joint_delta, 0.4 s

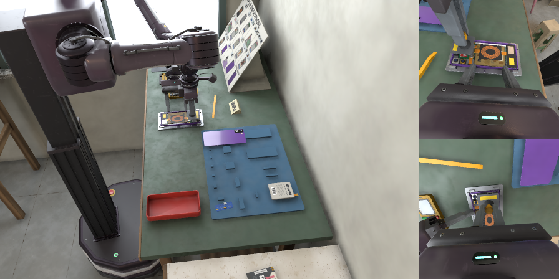R joints 91 8 -117 100 -65 -3 9, 381 -6 61, -1 -4 -100, -16 -99 4, 16. L joints 69 54 -119 106 -17 18 -144, 330 60 23, -12 -77 -63, -99 16 0, 60. Torso joints 838. Base. Camera 209 -1009 947, 16 67 -72, 97 -26 -2

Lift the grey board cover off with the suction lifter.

R506514501519497499502484 L499500500501500497499500 B500500500
